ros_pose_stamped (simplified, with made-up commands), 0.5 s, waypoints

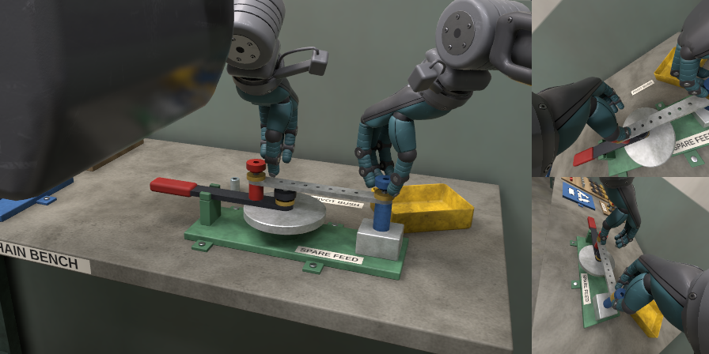R 452 -200 114, -1 0 -100, 62 79 0, 20, tips 15 30 124, 21 63 125, 4 65 125, -12 61 122. L 478 -49 113, 0 0 -100, -100 -10 0, 40, tips 15 -20 124, 21 -74 125, 4 -75 125, -12 -75 122. Base. Camera -218 -278 383, 87 31 -38, 34 -94 1
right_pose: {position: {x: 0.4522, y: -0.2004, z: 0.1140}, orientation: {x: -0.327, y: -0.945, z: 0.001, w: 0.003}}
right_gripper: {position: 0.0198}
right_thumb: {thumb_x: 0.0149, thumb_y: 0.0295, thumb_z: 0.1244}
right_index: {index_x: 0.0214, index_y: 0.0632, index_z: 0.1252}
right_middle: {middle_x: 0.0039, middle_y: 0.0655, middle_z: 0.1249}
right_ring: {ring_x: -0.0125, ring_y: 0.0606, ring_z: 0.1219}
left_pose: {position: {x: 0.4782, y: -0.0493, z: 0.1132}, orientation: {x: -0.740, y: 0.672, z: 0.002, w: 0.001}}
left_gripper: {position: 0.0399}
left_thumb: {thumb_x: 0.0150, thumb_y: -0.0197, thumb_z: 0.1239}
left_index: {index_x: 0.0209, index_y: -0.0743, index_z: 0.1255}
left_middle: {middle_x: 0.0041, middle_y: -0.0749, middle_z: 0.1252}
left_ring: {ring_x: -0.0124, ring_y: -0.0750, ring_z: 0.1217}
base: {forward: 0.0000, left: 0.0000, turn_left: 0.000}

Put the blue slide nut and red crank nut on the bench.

right_pose: {position: {x: 0.4537, y: -0.2005, z: 0.1145}, orientation: {x: -0.327, y: -0.945, z: 0.001, w: 0.002}}
right_gripper: {position: 0.0046}
right_thumb: {thumb_x: 0.0153, thumb_y: 0.0452, thumb_z: 0.1198}
right_index: {index_x: 0.0205, index_y: 0.0549, index_z: 0.1232}
right_middle: {middle_x: 0.0044, middle_y: 0.0614, middle_z: 0.1236}
right_ring: {ring_x: -0.0125, ring_y: 0.0605, ring_z: 0.1219}
left_pose: {position: {x: 0.4558, y: -0.0256, z: 0.1160}, orientation: {x: -0.740, y: 0.672, z: 0.002, w: 0.001}}
left_gripper: {position: 0.0151}
left_thumb: {thumb_x: 0.0150, thumb_y: -0.0333, thumb_z: 0.1250}
left_index: {index_x: 0.0210, index_y: -0.0626, index_z: 0.1257}
left_middle: {middle_x: 0.0041, middle_y: -0.0641, middle_z: 0.1254}
left_ring: {ring_x: -0.0124, ring_y: -0.0631, ring_z: 0.1218}
base: {forward: 0.0000, left: 0.0001, turn_left: 0.000}
